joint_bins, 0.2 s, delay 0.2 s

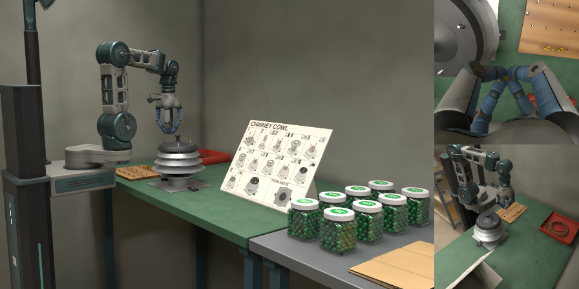R joints 61 -74 -9 115 -2 73 -35, 413 -77 211, 1 1 -100, 65 76 1, 9, tips 0 -14 157, 14 0 157, 0 14 157, -14 0 157. Torso joints 582. Base. Camera -610 -1707 437, 61 78 -15, 78 -62 -1

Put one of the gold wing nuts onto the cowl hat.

138 144 138 116 131 130 92 0 128 128 128 128 128 128 128 128 128 128 128 128 128 128 128 128
